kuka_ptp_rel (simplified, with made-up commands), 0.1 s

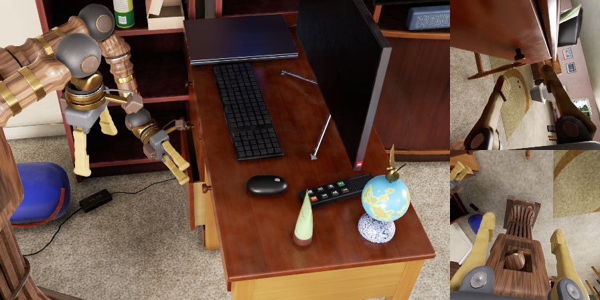R joints 138 -3 72 59 140 99 -121, 428 46 445, 0 0 -100, 0 -100 0, 100. L joints 114 61 0 103 88 -57 -97, 468 375 70, 82 -54 -21, 11 -22 97, 60. Torso joints 211. Camera 871 -645 1208, -19 69 -70, 96 28 2

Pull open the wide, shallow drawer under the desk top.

L: PTP_REL {A1 -1.72, A2 -0.94, A3 1.65, A4 -1.31, A5 1.02, A6 -0.19, A7 0.63}
